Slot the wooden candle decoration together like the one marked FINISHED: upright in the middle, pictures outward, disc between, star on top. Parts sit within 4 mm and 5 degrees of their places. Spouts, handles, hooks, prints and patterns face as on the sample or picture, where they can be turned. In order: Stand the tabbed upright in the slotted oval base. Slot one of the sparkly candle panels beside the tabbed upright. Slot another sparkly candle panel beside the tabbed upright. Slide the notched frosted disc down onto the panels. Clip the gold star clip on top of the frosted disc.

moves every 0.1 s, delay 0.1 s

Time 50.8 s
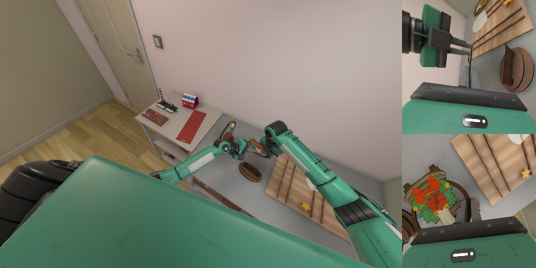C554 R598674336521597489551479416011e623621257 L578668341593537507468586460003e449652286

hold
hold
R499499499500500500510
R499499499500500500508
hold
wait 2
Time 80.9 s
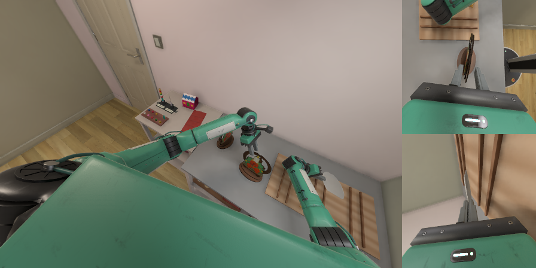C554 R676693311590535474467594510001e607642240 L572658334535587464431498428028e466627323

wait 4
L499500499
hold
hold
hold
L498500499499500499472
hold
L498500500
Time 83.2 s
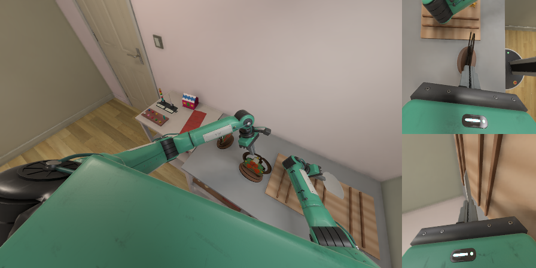C554 R676694311590535474467594510001e607642240 L570658333539586468434502425002e463629321

L499502497502504500500
L501501497502504501500
L503501497502502502500
L504501497501500503500
L504500498501499504500
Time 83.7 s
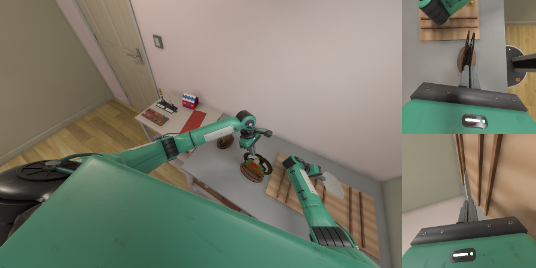C554 R676694311590535474467594510001e607642240 L571659332537588469430504429002e463629322

L504501498501499504500
hold
L500500499
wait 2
L499502498
L498503498
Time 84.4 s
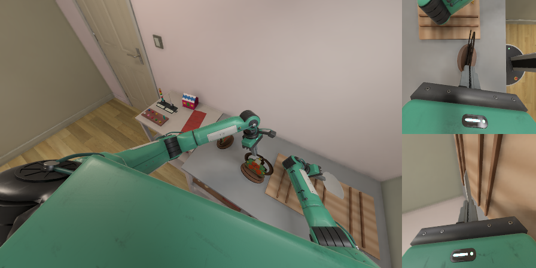C554 R676694311590535474467594510001e607642240 L573659332534589469431501428002e466627322

L498505498501500500500
L498506498501501500500
L498506498501502500500
hold
L500506498500503501500
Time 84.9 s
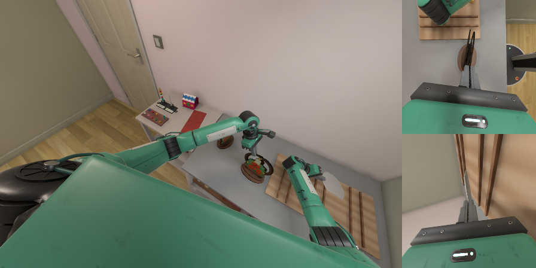C553 R676694311590535474467594510001e607642240 L573659332534589470430503428002e466628323

L500504499500504500500
L499503498500503500500
L499503498500502500500
L499503498500501500500
L500502498500499500500e503502496
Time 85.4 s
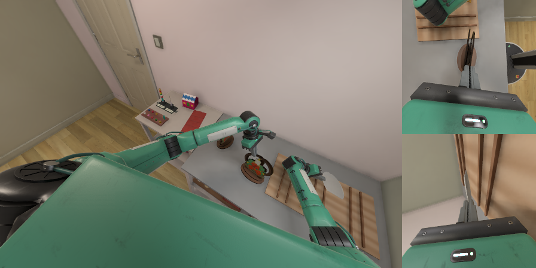C554 R676694311590535474467594510001e607642240 L573660331533589469428502431002e467627323

L501502498500498500500
L502502498499498500500
hold
L500502498
hold
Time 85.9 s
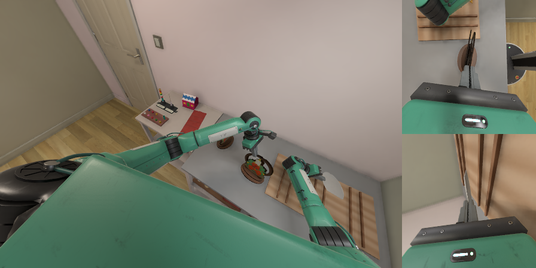C554 R676694311590535474467594510001e607642240 L574660331533589469429502429002e467628322

hold
L499501499
L499499499
hold
L499499499
L499499499500501500500
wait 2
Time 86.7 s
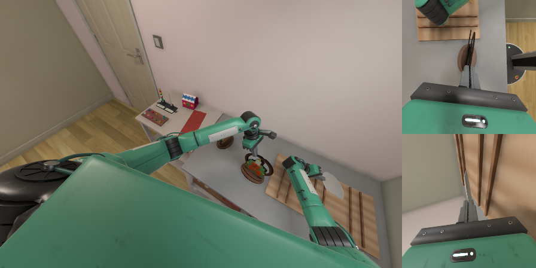C554 R676694311590535474467594510001e607642240 L574660331533589469429502430002e467627322

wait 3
L498498499
hold
hold
L499498499500500500526
hold
L498497500
L498496499
L499491497
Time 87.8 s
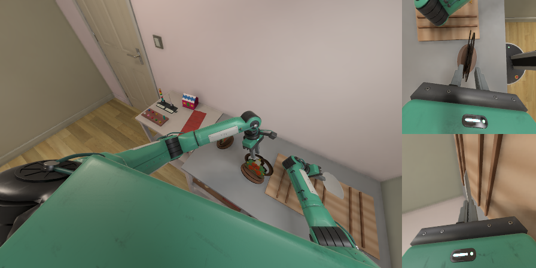C554 R676694311590535474467594510001e607642240 L573659331532589469429502430028e467627322

L500486493
L504484483499501501500
L507486475
L505492479
L502499487
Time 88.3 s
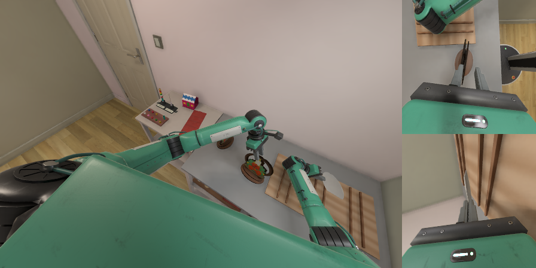C554 R676694311590535474467594510001e607642240 L575653324531589468428500430028e470626322

L500505494500500500500
L500508497e503504495
L502509497
L505509495
L504510495
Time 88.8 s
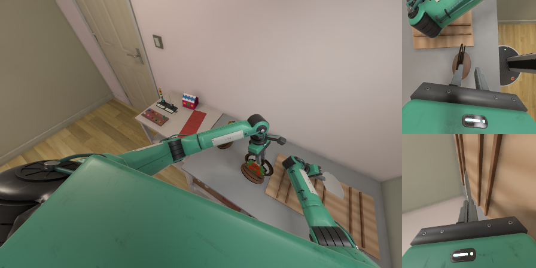C554 R676694311590535474467594510001e607642240 L577656321531589468428500430028e471628320

L502511496
L499509499500500501500
hold
hold
hold
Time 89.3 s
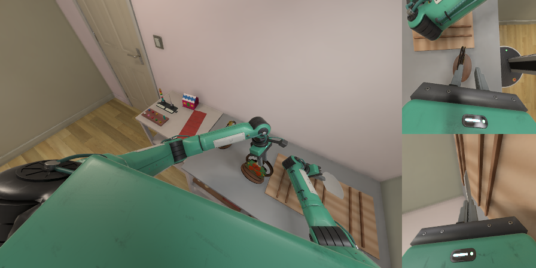C553 R676694311590535474467594510001e607642241 L579657320532589469428502431028e473629319

L497505498
L497501498
L498496498
R499496499 L498490499499499501500
R497486499501500499500 L499481502498497501500
R495474501502499499500e508498492 L499475507496494501500
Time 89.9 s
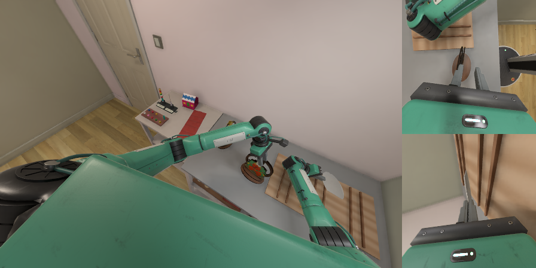C554 R675693311590535474467594509001e607641240 L579655319531589468429500430028e472628319

R490465504503497499500 L501470514493489501500e508493504
R483460508504496499500 L503467522489483501500
R477459512506495498500 L504467526487480502500
R472459514508493497500 L504469527487480502500
R469461516509492497500 L505470527487480502500
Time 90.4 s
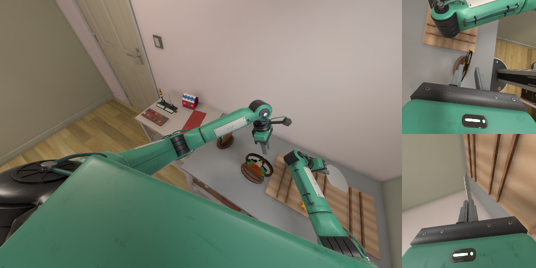C554 R669675315592535482467593514001e610642233 L580640329537585462448485416028e476624323

R468463517510492497500 L505470527487479502500
R467465517510492497500 L505471527487479502500e510489504
R466466518510492496500 L505472527487479502500e510489503
R465467519510492496500 L505472527487480502500e509488505
R464467519510491497500 L505472528487480501500e509487507
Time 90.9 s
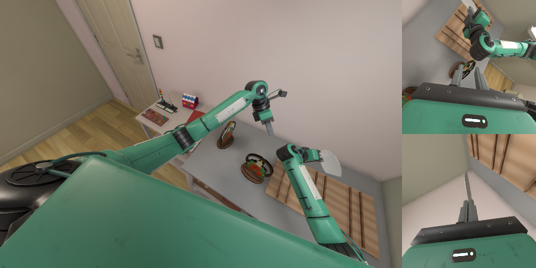C554 R651656324595532503469591527001e609643230 L583624344549576458484461409028e480618325

R462468519511491497500 L505473528487479502500e508486506
R463469519511491496500 L505474527487479502500
R462470520511491496500e494500512 L506475527487479502500
R460470520511490497500e494500514 L507475527488480502500
R461471520511490497500e492500514 L507479524489482501500
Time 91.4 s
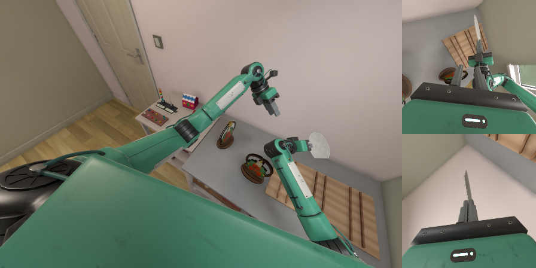C554 R631639335594523525468586540001e605644234 L587610360563568461520439424028e485610329

R460471521512490496500e490500515 L507483520490484501500
R459473521512490496500e489500516 L508491513493488501500
R459474520511490497500e489499516 L509497506496492501500
R461478519511491497500e490499515 L506500501498496500500
R466483516510492497500 L501499500
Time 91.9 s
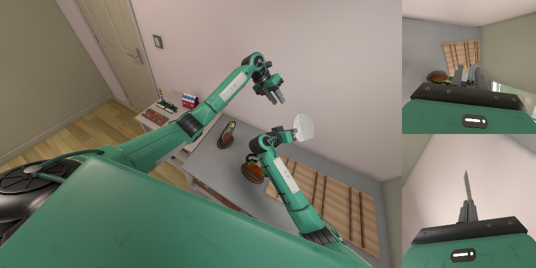C554 R609624347588511546464578551001e600644241 L592603369570564468539428442028e489604330

R472489513508493497500
R479494510506495498500
R489498505503497499500
hold
hold
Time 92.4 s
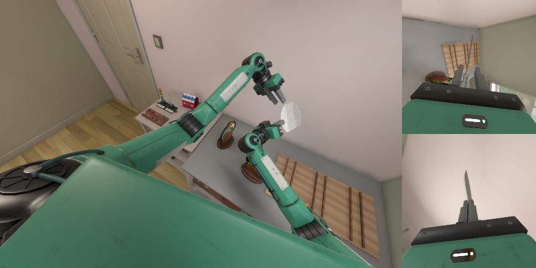C554 R596619354583501556461573557001e596644246 L593603369570563468539428443028e490604330

R499499499
hold
hold
hold
hold
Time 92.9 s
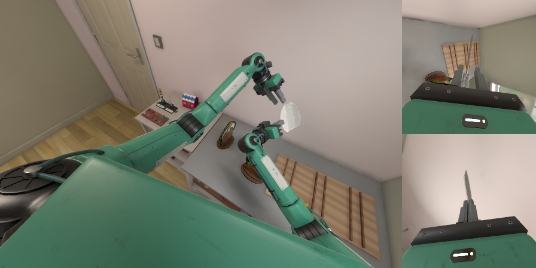C554 R596619354583501556461573556001e596644246 L593603369570563468539428443028e489604330

R499498498
R498498498
hold
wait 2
L503504495500498499500
L508509492499497499500
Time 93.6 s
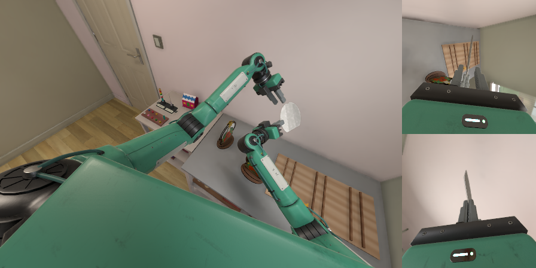C554 R596619353583501556461573556001e596644246 L593603369570563468539428443028e489604330

L509510492
L507507494
L503503496
L500500498
hold
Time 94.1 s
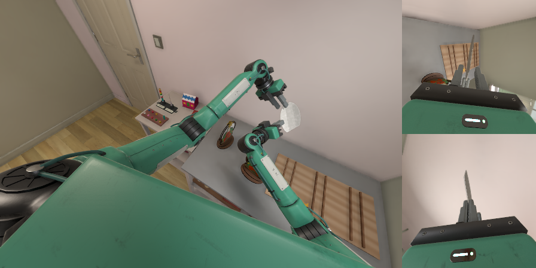C554 R596619353583501556461573556001e595644246 L597608367572563469540427445028e491607328

hold
L499499498500499500472
hold
L499499499
hold
hold
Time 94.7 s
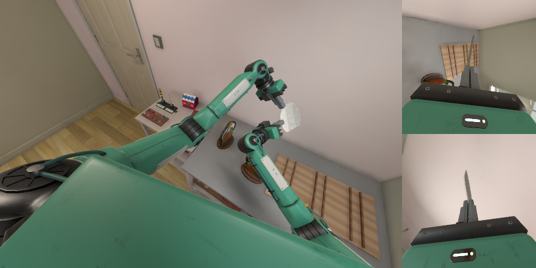C554 R596619353583501556461573556001e596644246 L597608367572563470541427445001e491607327

R499499499501500500500
hold
hold
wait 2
L499499499500500500518
hold
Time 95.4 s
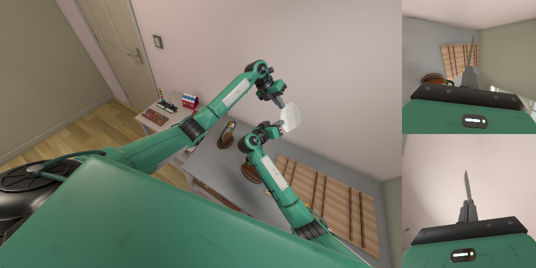C554 R596619353583501556461572557001e596645246 L597608367572563470541427445000e491607327

hold
hold
hold
L500500498500501500500
L501501497500502501500
L501501497
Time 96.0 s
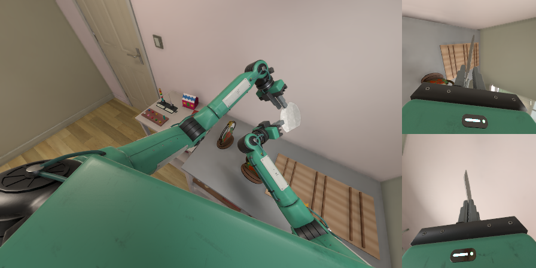C554 R596619353583501556461572557001e596645246 L597608366571563469541427445018e491607327

hold
L499499499
hold
L499498499500500500482
hold
hold
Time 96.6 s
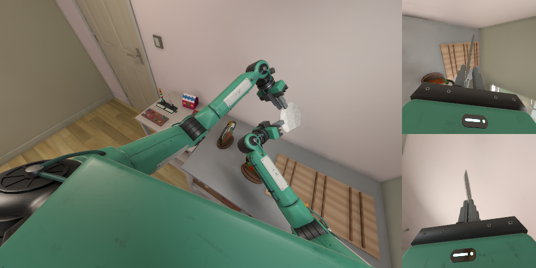C554 R596619353583501556461572557001e596645246 L598608366571563468541427445008e492606328

hold
L498499499
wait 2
R499499499500500500540
R499499499500500500540
R499499499500500500540
R499499499500500500538
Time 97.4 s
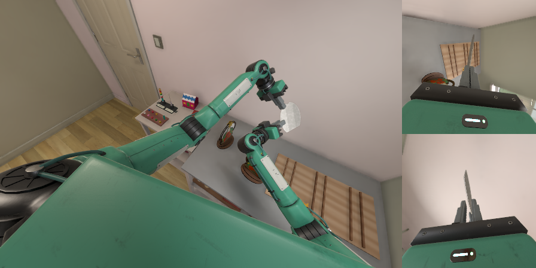C554 R596619353583501556461572557024e596645245 L598608366571563469541427445001e492606328

hold
hold
hold
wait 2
R495501492499499500500 L500499497502503499500
R490506483496498502500 L500500495505507498500
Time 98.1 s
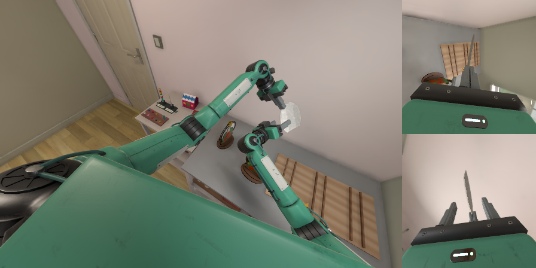C554 R596619353583501556460572557062e596645245 L598608366570563468540427444001e492606328

R495515474490496504500 L497501492507510498500
R505525468484493506500 L494501489508512498500
R514531466481491508500e524500461 L492502485509514498500
R518534466479491508500e528496461 L491503483510516497500
R520535467479491508500e528492462 L490503483511517497500
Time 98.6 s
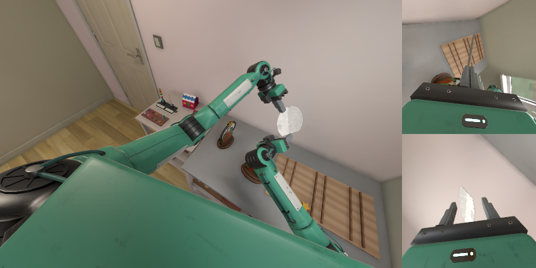C554 R598632338574525562447579531062e601647230 L596610361565566463523436427001e491606328

R521534468479491509500e529489464 L488503484511517497500
R521533467479491509500e530485466 L487503483511517497500
R521533467479491508500 L487503482511516497500
R522534467479491508500 L487503482511516497500
R522534467479491508500 L487504482510517497500
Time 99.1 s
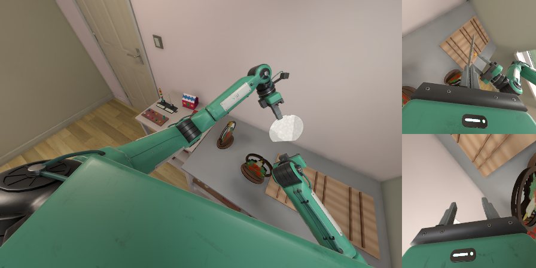C554 R610651320557560557433574489062e618640209 L590612352557571459494453412001e487609329

R522533467479491509500 L486504483510517498500
R522533466478491509500 L486504483511517497500e495504500
R522533466479491508500 L486504483511517497500e495505499
R522532466479491508500 L487505482511517497500
R523533466479491509500 L487505482511517497500
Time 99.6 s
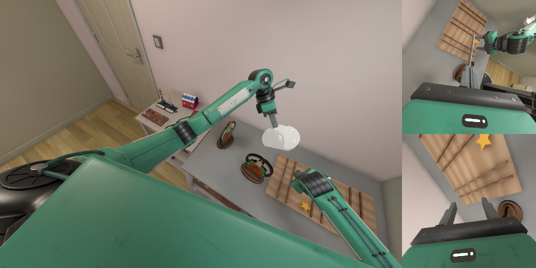C554 R624670302537586535429551451062e632626196 L583615343547578458463474411001e482613329

R523532467480492509500 L487505483510516497500
R523532467480491508500 L486506484510516498500
R522531467480491508500 L487507485509515498500
R520529470481492507500 L489509486508513498500
R518527474484494506500 L490510488507511498500
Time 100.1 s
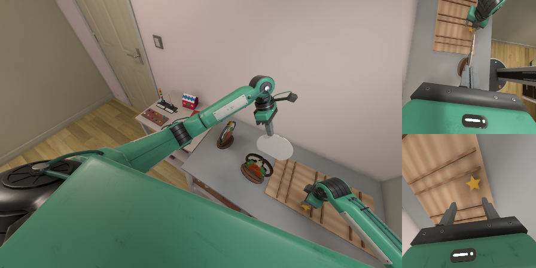C553 R637689284519598504434516427062e641615192 L577619334539584461437493423001e477615330

R512523482489496504500 L492510491506509498500
R507519489493497503500 L494511494504507499500e497506497
R502511494 L496508497
hold
R500499499
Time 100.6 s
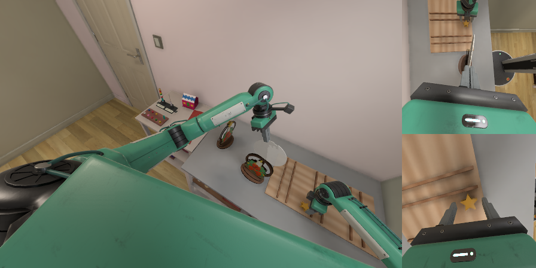C554 R642699277513599490438500421062e641615194 L574624331535586463428500431001e474618329

L498499499
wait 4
L500501501502499499500
L500504503503499498500
L500505502
R498500500 L499505500
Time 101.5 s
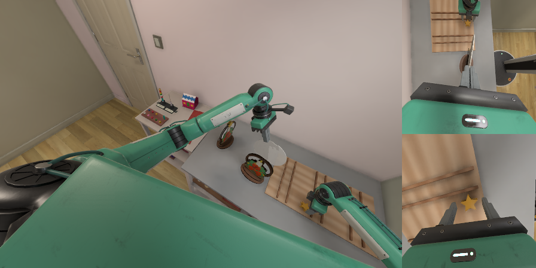C553 R642699277513599490438500422062e641615194 L575625331537586465429502430001e473618329

R499507500 L499504499
R500514500499499499500 L499504499
R500515499 L499505499
R499511499 L498504500
R499505499 L498502500
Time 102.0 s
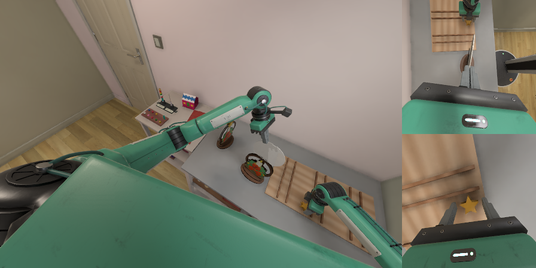C554 R643704277514598489439500421062e639618195 L575629332537586465429502430001e472619328

R499501500
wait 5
R499498500
hold
hold
hold
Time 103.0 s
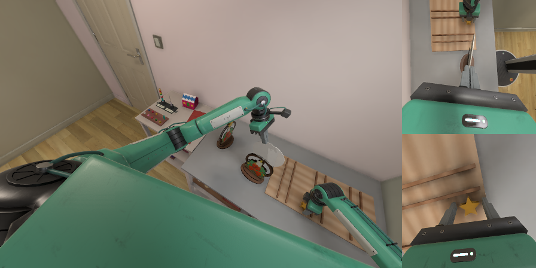C554 R643706277514598489439500421062e639619196 L575629332537586465429502430001e472619328

R499499499500500500481 L498508499
L498519499
L498529499
L498536499e495514488
L498539499
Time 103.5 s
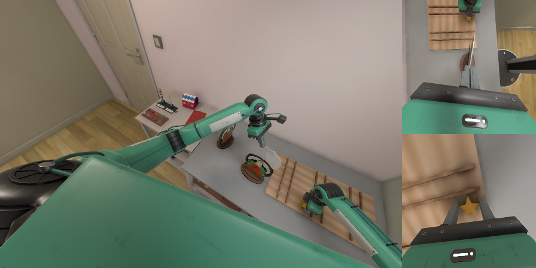C554 R643706277514598489439500421048e639619196 L575639332537586465429502430001e470622326

R499498500500500500493 L498537499
R499498500500500500504 L498531499
L498524500
R499499499 L498516500
L499508499
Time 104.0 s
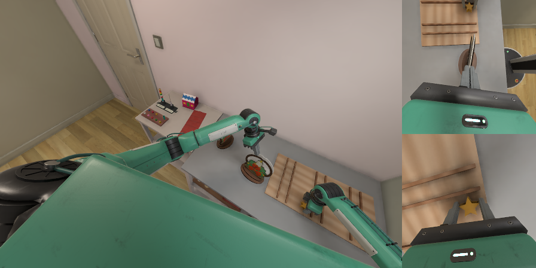C554 R643706277514598489439500421048e639619196 L575657332537586465429502430001e468628321

L499502499
hold
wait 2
L499499500500500499525
hold
L498499499500500500500
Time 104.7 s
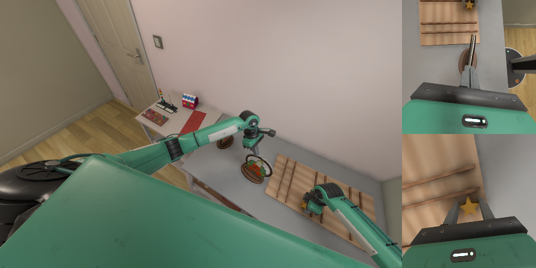C553 R643706277514598489439500421048e639619196 L575659332538586465429503430007e468629321

hold
hold
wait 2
L499503499
L498506499
L498505499
